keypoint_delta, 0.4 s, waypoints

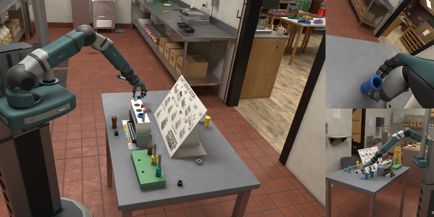R -96 797 1569, 1 100 1, 67 -1 75, 42, tips 15 18 124, 21 75 125, 4 75 125. Base. Camera 1714, 4 49 87, 100 -7 0

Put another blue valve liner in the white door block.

R500500500515500517485500483t500504500i500493500m500493500 B500500500
